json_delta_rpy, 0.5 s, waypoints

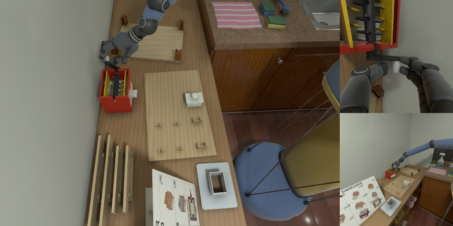R 990 -459 150, 74 -5 -67, 67 -3 74, 14, tips 0 -19 175, 15 17 177, -15 18 177. Base. Camera 802 262 843, -8 -50 -86, -99 12 2

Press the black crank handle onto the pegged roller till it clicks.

{"arm": {"position": {"x": 1.2, "y": 6.1, "z": 0.4}, "grip": 0.00, "thumb": {"thumb_x": 0.0, "thumb_y": 26.8, "thumb_z": -13.0}, "index": {"index_x": 0.0, "index_y": -21.6, "index_z": -9.5}, "middle": {"middle_x": 0.0, "middle_y": -22.9, "middle_z": -10.0}}}
